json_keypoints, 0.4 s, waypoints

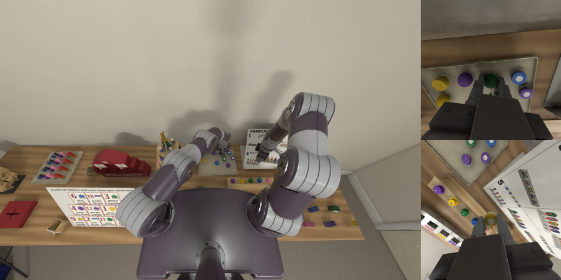R 371 -288 191, 0 0 -100, 88 -48 0, 28. L 489 -82 27, -1 1 -100, -25 -97 0, 30. Base. Head 0 57. Camera 13 -2 938, 54 0 -84, 0 -100 0
{"right": {"points": [371.1, -288.7, 310.6, 350.3, -276.9, 190.6, 392.6, -299.9, 190.7]}, "left": {"points": [490.7, -83.2, 147.1, 483.2, -106.7, 27.0, 495.7, -58.3, 27.2]}, "base": [0.0, 0.0, 0.000], "head": [-0.001, 0.994]}

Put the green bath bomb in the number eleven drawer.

{"right": {"points": [371.2, -288.5, 310.7, 362.7, -283.6, 190.7, 380.3, -293.1, 190.7]}, "left": {"points": [489.4, -82.5, 170.4, 486.0, -92.2, 50.4, 491.1, -72.0, 50.4]}, "base": [0.0, -0.1, 0.000]}
